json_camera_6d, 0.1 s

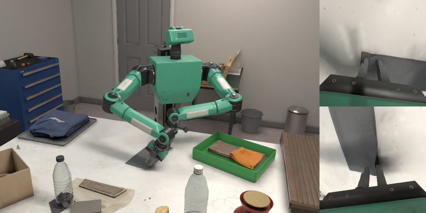R -56 303 1619, -43 74 52, 78 60 -20, 18. L 48 238 1808, -15 90 41, -51 28 -81, 24. Base. Camera 1687, 2 -94 -35
{"right": {"position": [-0.056, 0.303, 1.619], "rotation": [0.464, -0.319, 0.826, 0.775, 0.598, -0.204], "gripper": 0.018}, "left": {"position": [0.048, 0.238, 1.808], "rotation": [0.845, 0.332, -0.420, -0.514, 0.283, -0.810], "gripper": 0.024}, "base": [0.000, 0.000, 0.000]}

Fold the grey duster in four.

{"right": {"position": [-0.053, 0.303, 1.618], "rotation": [0.464, -0.317, 0.827, 0.774, 0.600, -0.203], "gripper": 0.024}, "left": {"position": [0.050, 0.237, 1.812], "rotation": [0.864, 0.311, -0.396, -0.484, 0.296, -0.823], "gripper": 0.031}, "base": [0.000, 0.000, 0.000]}
